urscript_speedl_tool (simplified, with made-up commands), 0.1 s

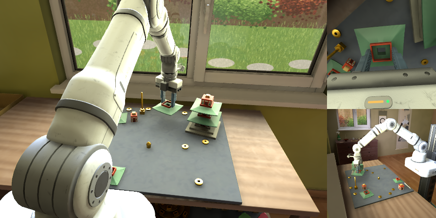R 31 480 861, 0 100 0, 81 0 -58, 44. Base. Camera 600, 1 51 86, 100 -2 0

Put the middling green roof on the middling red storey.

speedl(in_tool([0.041, 0.118, -0.189, 0.00, 0.00, -0.24]), a=5)
rq_move(169)
set_base([0.000, 0.000, 0.00])
